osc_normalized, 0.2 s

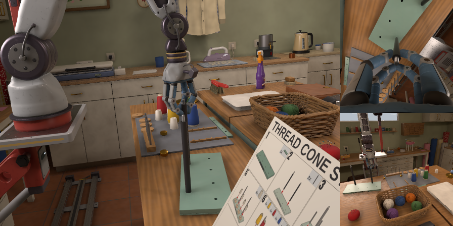R 629 -10 200, 1 0 -100, -89 -46 -1, 10, tips 18 -12 147, 18 14 146, -18 6 144, -18 -6 144. Base. Camera 486 -947 458, 11 96 -27, 99 -14 -8

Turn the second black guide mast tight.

[0.022, 0.005, 0.000, 0.001, -0.002, -0.296, 1.00, 0.000, 0.000, 0.000, 0.000, 0.007, 0.003, 0.000, 0.007, 0.003, 0.000, -0.006, 0.003, 0.000, 0.000, 0.000]
